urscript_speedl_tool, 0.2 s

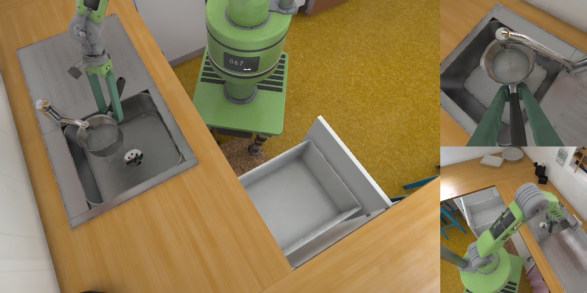R -397 824 485, -9 94 -32, -96 0 29, 20. Camera 1788, -1 92 40, 100 1 0

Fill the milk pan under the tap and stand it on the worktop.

speedl(in_tool([0.000, 0.000, 0.000, 0.00, 0.00, 0.00]), a=5)
rq_move(253)
